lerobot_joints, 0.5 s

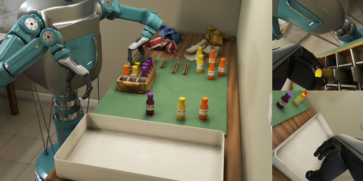R joints 43 60 -13 132 55 -95 17, 463 -327 1001, 9 -24 -97, 94 35 0, 42, tips 15 18 124, 21 75 126, 4 75 126. L joints 50 67 -44 130 107 -75 -74, 337 200 918, 19 -12 -97, 53 85 0, 20, tips 15 -27 124, 22 -62 126, 4 -61 126. Torso joints 260. Base. Camera 1270 -1045 1560, -53 71 -46, 80 60 0
{"right_j1.pos": 42.6, "right_j2.pos": 59.9, "right_j3.pos": -13.3, "right_j4.pos": 131.9, "right_j5.pos": 55.2, "right_j6.pos": -95.4, "right_j7.pos": 16.9, "right_grip.pos": 44, "right_thumb_x.pos": 15.3, "right_thumb_y.pos": 18.3, "right_thumb_z.pos": 124.5, "right_index_x.pos": 21.1, "right_index_y.pos": 74.9, "right_index_z.pos": 125.7, "right_middle_x.pos": 4.2, "right_middle_y.pos": 75.5, "right_middle_z.pos": 125.6, "left_j1.pos": 49.9, "left_j2.pos": 67.2, "left_j3.pos": -43.8, "left_j4.pos": 129.7, "left_j5.pos": 106.6, "left_j6.pos": -75.4, "left_j7.pos": -74.0, "left_grip.pos": 20, "left_thumb_x.pos": 15.0, "left_thumb_y.pos": -26.7, "left_thumb_z.pos": 124.4, "left_index_x.pos": 21.6, "left_index_y.pos": -61.7, "left_index_z.pos": 125.7, "left_middle_x.pos": 3.8, "left_middle_y.pos": -61.0, "left_middle_z.pos": 125.7, "t1.pos": 260.3, "forward.pos": 0.0, "left.pos": 0.0, "turn_left.pos": 0.0}

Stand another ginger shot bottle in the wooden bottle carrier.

{"right_j1.pos": 42.6, "right_j2.pos": 59.9, "right_j3.pos": -13.3, "right_j4.pos": 131.9, "right_j5.pos": 55.1, "right_j6.pos": -95.4, "right_j7.pos": 17.0, "right_grip.pos": 44, "right_thumb_x.pos": 15.4, "right_thumb_y.pos": 18.0, "right_thumb_z.pos": 124.5, "right_index_x.pos": 21.0, "right_index_y.pos": 75.1, "right_index_z.pos": 125.9, "right_middle_x.pos": 4.2, "right_middle_y.pos": 75.7, "right_middle_z.pos": 125.6, "left_j1.pos": 52.2, "left_j2.pos": 67.8, "left_j3.pos": -42.0, "left_j4.pos": 129.8, "left_j5.pos": 109.5, "left_j6.pos": -77.3, "left_j7.pos": -72.5, "left_grip.pos": 46, "left_thumb_x.pos": 15.0, "left_thumb_y.pos": -15.5, "left_thumb_z.pos": 124.5, "left_index_x.pos": 21.6, "left_index_y.pos": -75.4, "left_index_z.pos": 125.8, "left_middle_x.pos": 3.8, "left_middle_y.pos": -76.0, "left_middle_z.pos": 125.8, "t1.pos": 260.3, "forward.pos": -0.1, "left.pos": 0.1, "turn_left.pos": 0.0}
